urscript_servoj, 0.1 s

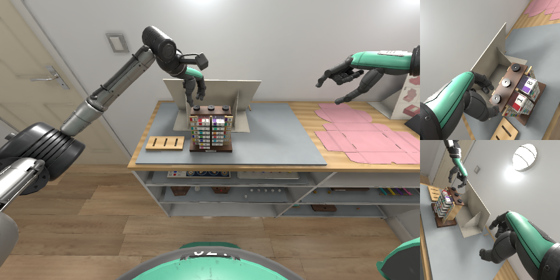R joints 24 102 -17 107 136 -42 -41, 474 -345 341, 28 22 -94, 72 60 35, 35, tips 15 12 124, 15 81 125, 7 44 74, -10 40 66, -21 39 60. L joints 68 27 -50 93 53 -83 22, 562 53 260, 0 0 -100, -88 47 0, 39, tips 15 -20 124, 24 -74 125, 6 -74 125, -9 -40 66, -21 -39 60. Torso joints 337. Base. Head 0 45. Camera 100 0 543, 68 0 -74, 0 -100 0
servoj([0.4233, 1.7824, -0.2887, 1.8686, 2.3691, -0.7411, -0.7220]) # right
rq_move(162) # right
set_thumb([0.015, 0.012, 0.124]) # right
set_index([0.015, 0.081, 0.125]) # right
set_middle([0.007, 0.044, 0.074]) # right
set_ring([-0.010, 0.040, 0.066]) # right
set_little([-0.021, 0.039, 0.060]) # right
servoj([1.1869, 0.4799, -0.8768, 1.6303, 0.9227, -1.4489, 0.3837]) # left
rq_move(152) # left
set_thumb([0.015, -0.020, 0.124]) # left
set_index([0.024, -0.074, 0.125]) # left
set_middle([0.006, -0.074, 0.125]) # left
set_ring([-0.009, -0.040, 0.066]) # left
set_little([-0.021, -0.039, 0.060]) # left
set_torso([0.337])
set_base([0.000, 0.000, 0.0000])
set_head([0.0006, 0.7853])

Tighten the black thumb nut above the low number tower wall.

rq_move(161) # right
set_index([0.015, 0.082, 0.125]) # right
set_ring([-0.010, 0.040, 0.065]) # right
servoj([1.1797, 0.4758, -0.8819, 1.6157, 0.9148, -1.4327, 0.3747]) # left
rq_move(160) # left
set_thumb([0.015, -0.023, 0.124]) # left
set_index([0.024, -0.072, 0.125]) # left
set_middle([0.006, -0.072, 0.125]) # left
set_ring([-0.010, -0.040, 0.065]) # left
set_base([0.000, 0.000, 0.0001])
